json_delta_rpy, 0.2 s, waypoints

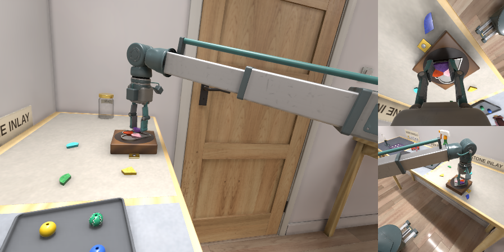R 598 -673 1017, 0 0 -100, -57 82 0, 35. Base. Camera 751 -7 1227, -44 -85 -28, -90 43 12

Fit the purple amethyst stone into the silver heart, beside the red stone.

{"arm": {"position": {"x": 0.0, "y": 0.0, "z": -4.0}, "grip": 0.30}, "base": {"forward": -0.1, "left": 0.0, "turn_left": 0.0}}
